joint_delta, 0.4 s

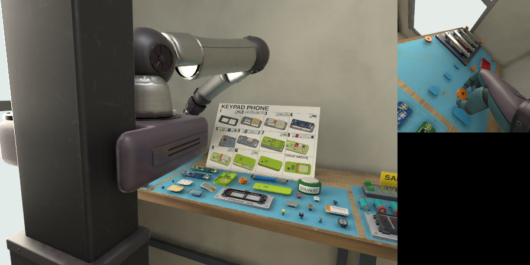R joints 19 83 66 73 -38 51 -71, 569 240 894, 0 0 -100, -19 98 0, 12, tips 16 29 124, 15 66 125, 6 45 63, -10 43 56, -22 41 51. Torso joints 766. Base. Camera -334 -307 1130, 89 43 -17, 44 -90 2

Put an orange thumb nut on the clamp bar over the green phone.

R501500499501500499500488t502516495i503484495m500500500r500500500l500500500 B498509500
